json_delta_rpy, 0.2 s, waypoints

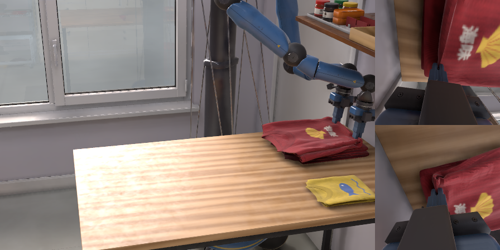R 609 21 75, -3 -12 -99, -54 -83 12, 5. L 463 111 75, -5 -13 -99, -54 -83 14, 3. Base. Camera 1446 -1881 944, -63 67 -39, 72 69 1

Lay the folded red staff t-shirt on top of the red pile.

{"right": {"position": {"x": 1.3, "y": 1.0, "z": -0.9}, "rotation": {"roll": 0.2, "pitch": -0.1, "yaw": 0.0}, "grip": 0.00}, "left": {"position": {"x": 0.6, "y": 1.8, "z": -0.3}, "rotation": {"roll": 0.1, "pitch": 0.0, "yaw": 0.0}, "grip": 0.00}}
